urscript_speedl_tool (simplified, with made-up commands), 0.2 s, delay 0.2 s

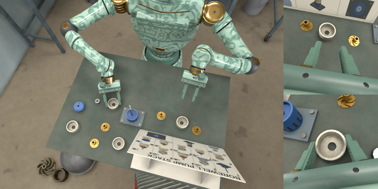R -187 976 374, 12 69 -71, -99 1 -15, 59. L 196 877 363, -23 70 -68, -95 0 32, 39. Base. Camera 1821, -3 92 40, 100 3 0

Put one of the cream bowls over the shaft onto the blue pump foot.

right: speedl(in_tool([0.040, -0.005, -0.036, 0.00, 0.00, 0.00]), a=5)
right: rq_move(141)
left: speedl(in_tool([0.000, 0.000, 0.000, 0.00, 0.00, 0.00]), a=5)
left: rq_move(165)
set_base([0.000, 0.000, 0.00])
